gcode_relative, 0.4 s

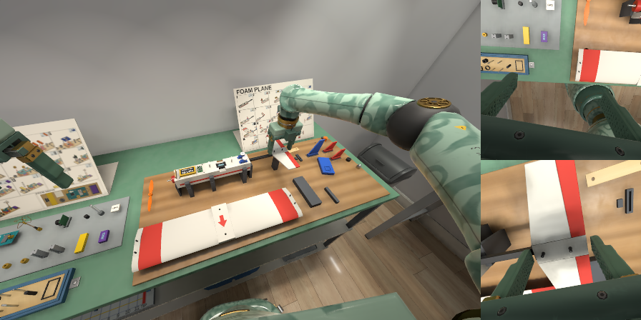R 603 -235 129, 1 1 -100, 18 -98 -1, 77. L 365 342 330, 0 0 -100, 0 -100 0, 110. Base. Head -8 46. Camera 150 -11 564, 69 -10 -72, -14 -99 0

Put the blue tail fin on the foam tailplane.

T1 G91 G1 X-2.4 Y-6.3 Z13.6 A-0.1 B-0.4 C1.5 S76.6
